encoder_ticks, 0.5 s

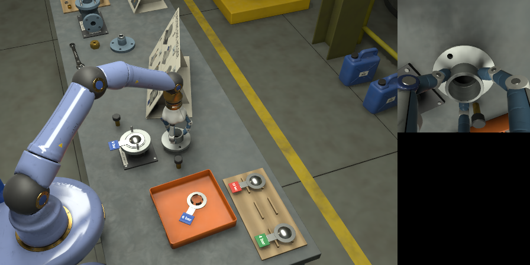R joints -46 59 -23 70 24 56 79, 550 315 58, 0 -1 -100, 51 -86 1, 49, tips 0 -31 145, 28 16 146, -30 18 146. Torso joints 562. Base. Camera 284 -742 1222, 22 65 -73, 95 -32 0
1527,2722,1783,2844,2317,2681,2942,49,0,-31,145,28,16,146,-30,18,146,562,0,0,2048

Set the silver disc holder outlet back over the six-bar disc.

1467,2562,1759,2965,2284,2720,2965,34,0,7,123,-19,-10,108,19,-10,107,562,0,0,2048
